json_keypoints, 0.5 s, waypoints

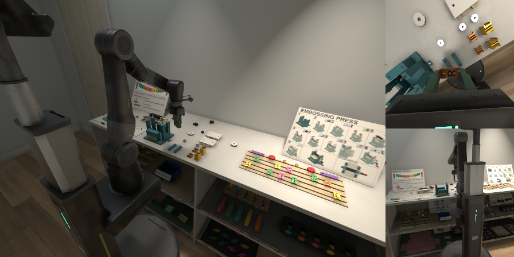R 436 -43 166, 0 -1 -100, -49 -87 0, 45. Base. Camera -312 -596 654, 75 45 -49, 52 -86 1
{"arm": {"points": [435.8, -42.6, 285.6, 452.0, -15.0, 165.5, 420.5, -71.8, 165.8]}, "base": [0.0, 0.0, 0.000]}

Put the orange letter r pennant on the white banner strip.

{"arm": {"points": [431.8, 154.5, 309.5, 454.0, 170.6, 189.5, 409.3, 138.4, 189.5]}, "base": [0.0, 0.1, 0.000]}
